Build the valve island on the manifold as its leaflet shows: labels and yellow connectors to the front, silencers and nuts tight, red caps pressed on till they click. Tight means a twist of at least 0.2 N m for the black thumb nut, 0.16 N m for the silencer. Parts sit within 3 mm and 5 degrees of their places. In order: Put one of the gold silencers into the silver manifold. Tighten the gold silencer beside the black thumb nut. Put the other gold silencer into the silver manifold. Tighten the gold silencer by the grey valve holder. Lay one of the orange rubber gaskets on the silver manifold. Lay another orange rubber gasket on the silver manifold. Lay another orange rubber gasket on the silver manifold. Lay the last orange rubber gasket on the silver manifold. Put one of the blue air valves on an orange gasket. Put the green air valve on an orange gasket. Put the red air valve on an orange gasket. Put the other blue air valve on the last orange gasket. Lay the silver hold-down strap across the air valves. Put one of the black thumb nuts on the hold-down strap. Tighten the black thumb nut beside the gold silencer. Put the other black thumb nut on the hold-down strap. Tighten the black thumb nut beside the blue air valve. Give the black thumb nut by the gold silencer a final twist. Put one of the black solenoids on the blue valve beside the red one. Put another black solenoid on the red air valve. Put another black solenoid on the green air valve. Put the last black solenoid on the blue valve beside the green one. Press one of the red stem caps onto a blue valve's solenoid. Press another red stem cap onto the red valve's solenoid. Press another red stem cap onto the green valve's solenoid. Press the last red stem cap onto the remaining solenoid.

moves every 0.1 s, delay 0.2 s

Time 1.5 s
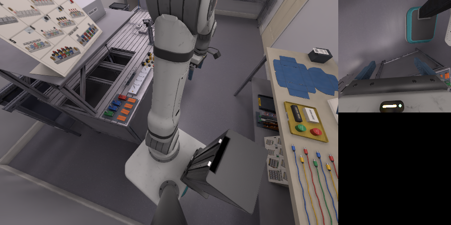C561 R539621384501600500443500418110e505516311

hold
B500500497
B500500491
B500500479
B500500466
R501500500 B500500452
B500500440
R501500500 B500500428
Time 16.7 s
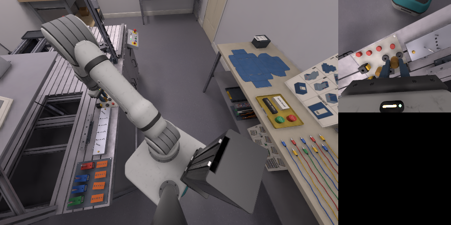C561 R383670371500600501483501401024e434546330

R502498473500484500500
R502501477500486500500
R501504485500490500500
R501505492499495500500
R501505497
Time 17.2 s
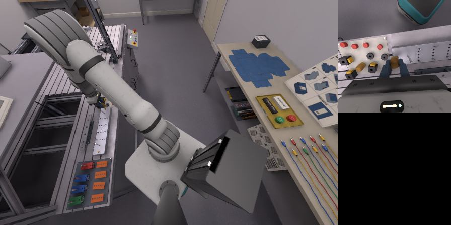C561 R384669357500600501511501401024e434541323

R500503500
R500501500
hold
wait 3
R499502500501499500500
R498504500
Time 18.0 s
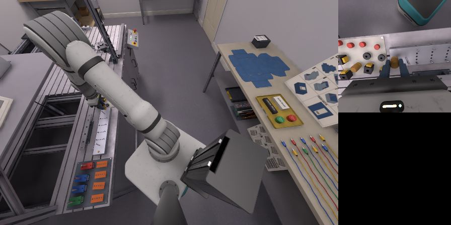C561 R384671356500600500514500401024e433541323

R498505499
R500505499
R501505500
R500505500
R500503500
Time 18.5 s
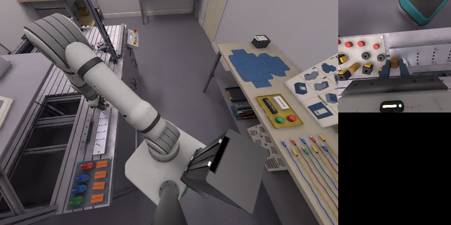C561 R383673356500600501515501401024e432542323

hold
hold
R501502500500522500500
R501502500500544500500
R501502500500553500500
R501502500500553500500
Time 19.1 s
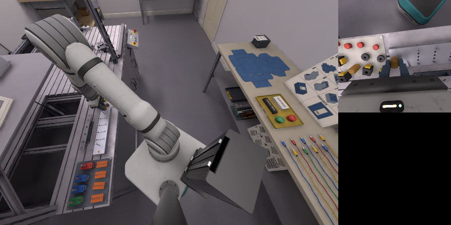C561 R383674356500600500504500400024e431543323

R500502499500554500500
R500501499500554500500
R500501499500554500500
R500501499500554500500
R500501499500554500500
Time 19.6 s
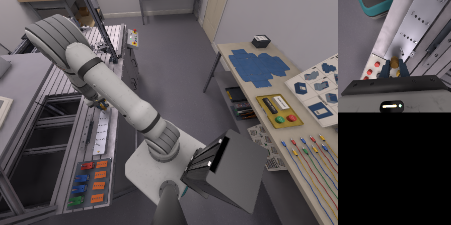C561 R383674356500600500420500440024e431543323

R500501499500554500500
R500501499500554500500
R500501499500554500500
R499501499500555500500
R499501499500555500500
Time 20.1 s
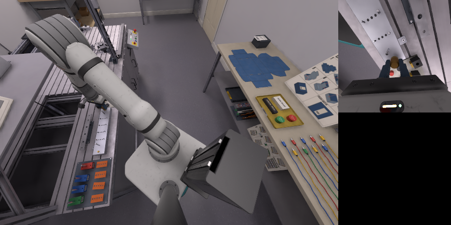C561 R383674356500600500405500532024e432543324

R499501499500554500500
R499501499500554500500
R499501499500554500500
R499501500500552500500
R499501500500541500500
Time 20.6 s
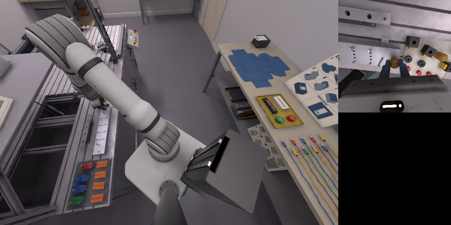C561 R383674356500600500474500597024e431543324

R499501500500528500515
R499501500500515500507
hold
hold
hold
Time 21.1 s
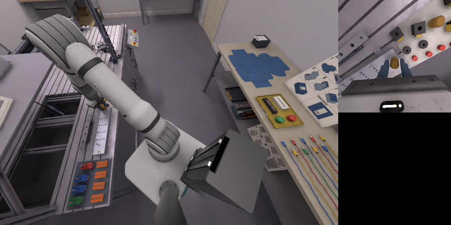C561 R383674356500600500536500593035e432543323

hold
R500500500500477500500
R500500500500454500500
R500500500500445500500
R500499500500444500500
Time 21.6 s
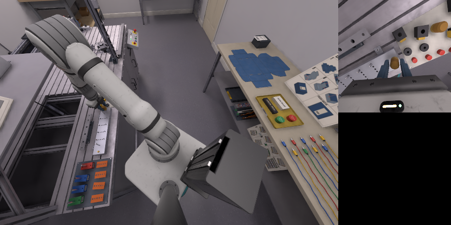C561 R383674356500600500516500599031e431543324

R500499500500444500500
R500500500500444500500
R500500500500443500500
R500500500500443500500
R501500500500444500500
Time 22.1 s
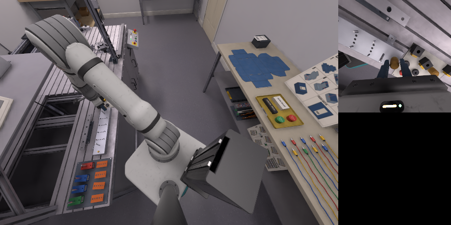C561 R383674356500600501431500573031e431543324

R501500500500444500500
R500500500500444500500
R500499500500443500500
R500499499500443500500
R500500500500444500500
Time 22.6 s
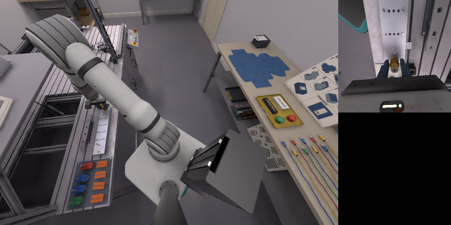C561 R383674356500600501402500478031e431543324

R500500500500444500500
R500500500500444500500
R500500500501444500500
R501500500501443500500
R501500500500443499500
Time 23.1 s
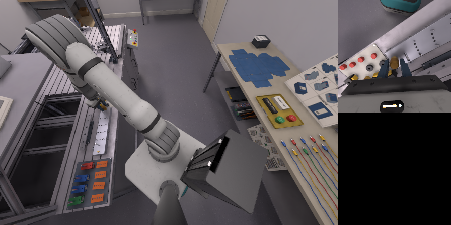C561 R383674356500600500468500405031e432543324

R500499500500444499500
R500500500500444500500
R500500500500444501500
R500500500500444500500
R500499500500443500500
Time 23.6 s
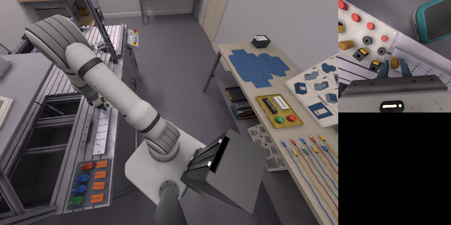C561 R383674356500600500573500431031e431543324

R500499499500443500500
R500500500500444500500
R500500500500444500500
R500500500500446500500
R501498500500459500500
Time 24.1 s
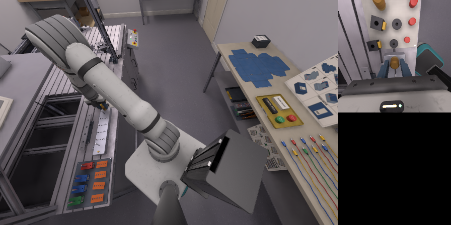C561 R383674356500600500599500517031e431543324

R501498500500475500500
R501499500500488501500
hold
hold
R500500500500500500469
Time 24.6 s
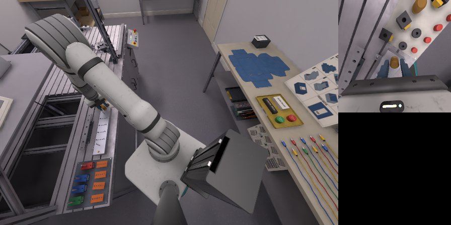C561 R383674356500600500569500572031e432543323

hold
hold
hold
hold
hold
hold
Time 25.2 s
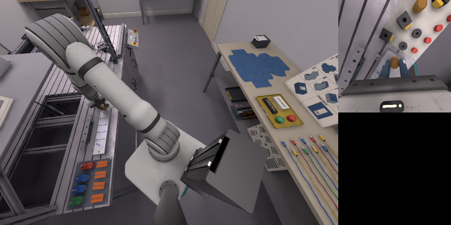C561 R383674356499600500569500572024e432543324

hold
R500499500500523499500
R500499500500546500500
R500499500500556500500
R501499501500556500500
R501499501500556500500
R501499501500556500500
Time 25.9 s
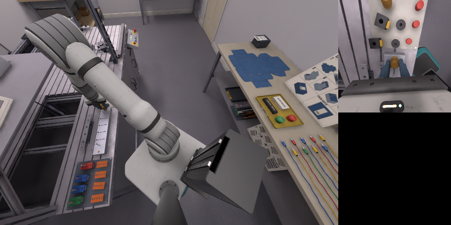C561 R383674356500600501598500518024e432543323

R501499501500557500500
R501499501500557500500
R501499500500556500500
R501499500500556500500
R501499500500556500500
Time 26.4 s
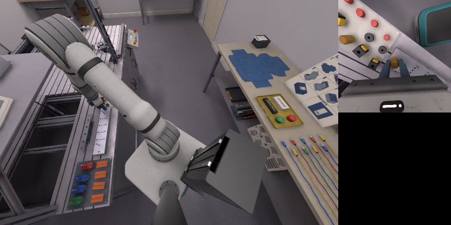C561 R383674356500600501566501425024e432543323

R501499500500556500500
R501499500500556500500
R501499500500557500500
R501499500500557500500
R501499500500556501500
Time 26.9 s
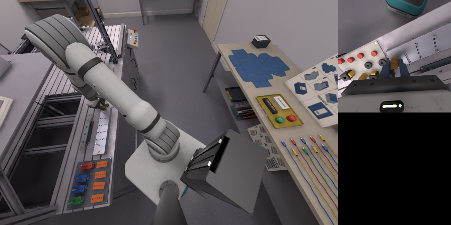C561 R383674356500600501480501402024e432543323

R501499500500556501500
R501499500500556500500
R501499500500556500500
R501499500500557500500
R501498500500557500500
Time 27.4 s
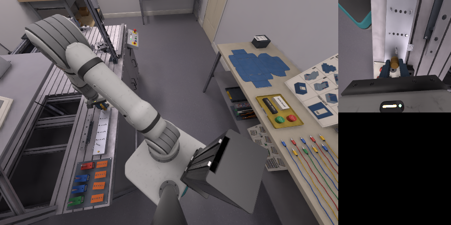C561 R383674356500600501403500476024e432543323

R501498500500556500500
R501498500500556500500
R500498500500556500500
R500498500500556500500
R500498500500556500500
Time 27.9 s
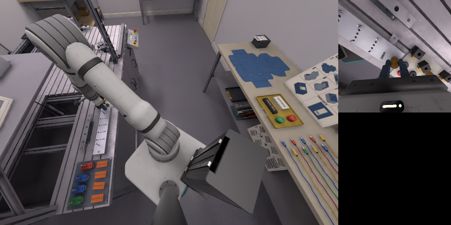C561 R383674356500600500429500571024e432543323

R500498500500557500500
R500498500501554500500
R500498500501542500500
R500498500500528500514
R500498500500515500507
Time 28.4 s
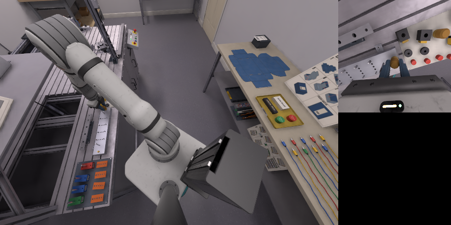C561 R383674356500600500520500598024e432543323

hold
hold
R501500500
hold
hold
hold
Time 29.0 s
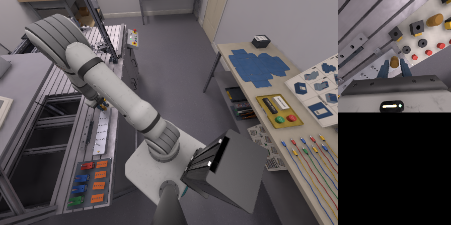C561 R383674356500600500539500592031e432543323

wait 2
R500500500500477500500
R500500500500454500500
R500500500500444500500
R500499500500444500500
R500499500500444500500
R500500500500443500500
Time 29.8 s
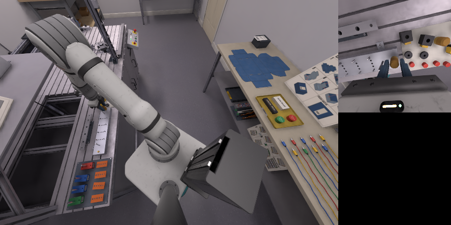C561 R383674356500600500487500599031e432543323

R500500500500443500500
R500500500500444500500
R500499500500444500500
R501500500500443500500
R501500500500443500500
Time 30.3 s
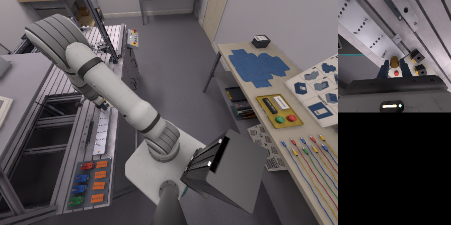C561 R383674356500600501408500540031e432543323

R500500500500444500500
R500499499500444500500
R500500499500443499500
R500500500500443499500
R500500500500444500500
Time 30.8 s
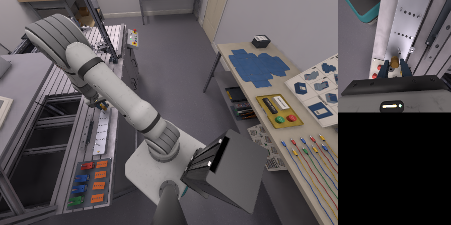C561 R383674356500600501413500450031e432543323

R500499500500444500500
R501499500500443500500
R500500500500443500500
R500500500500444500500
R500500500500444500500
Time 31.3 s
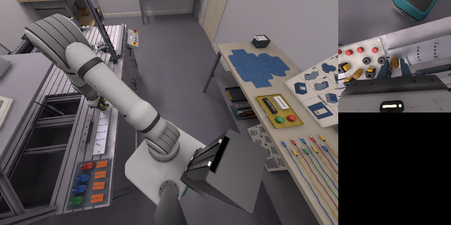C561 R383674356500600500509500400031e432543323

R500500500500443500500
R500500500500443500500
R500499500500444500500
R500499500500444500500
R500500500500443500500
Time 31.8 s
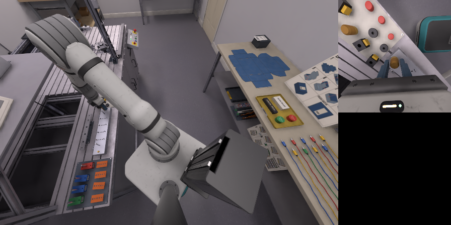C561 R383674356500600500590500456031e432543323

R500500500500443500500
R500500500500446501500
R500500500500459501500
R501501500500475500500
R501501500500488500500
